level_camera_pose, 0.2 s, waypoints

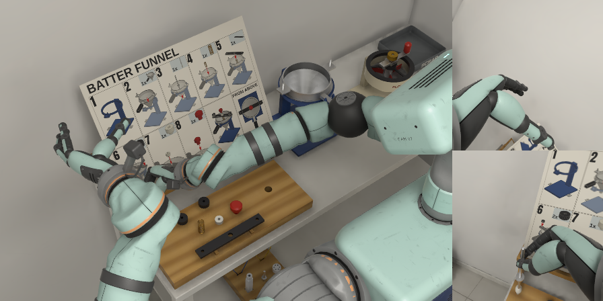R -188 1057 785, -51 79 -33, -55 0 84, 0, tips 13 32 104, 14 46 105, 5 37 54. L -214 679 645, 0 5 100, 99 -14 0, 81, tips 13 10 103, 18 -89 104, 3 -89 105. Base. Camera 1230, -1 75 66, 100 1 0
R453764446449579467445500584000t500500500i500500500m500500500 L447670411500505600599486500081t500500500i500500500m500500500 B500500500

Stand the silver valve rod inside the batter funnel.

R455757448t501508497i501493497
